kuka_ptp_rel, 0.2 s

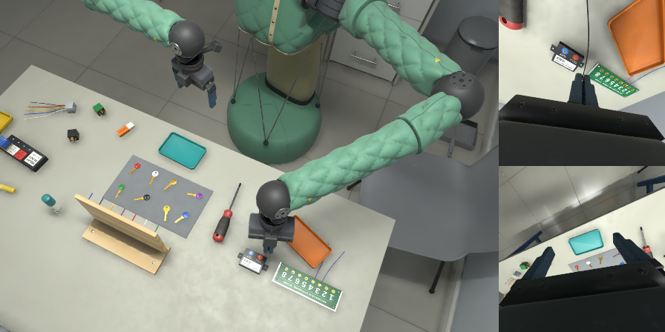R joints 101 21 -84 109 102 -96 89, 634 97 208, 0 0 -100, 0 100 0, 110. L joints 117 60 -123 94 89 -73 64, 851 519 96, 22 13 -97, -52 85 0, 3. Torso joints 511. Camera 1122 645 1108, -38 -28 -88, -60 80 1

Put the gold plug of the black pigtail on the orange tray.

L: PTP_REL {A1 0.94, A2 1.33, A3 -0.61, A4 0.93, A5 -1.17, A6 -2.40, A7 7.22}
L: GRIP(0.0)
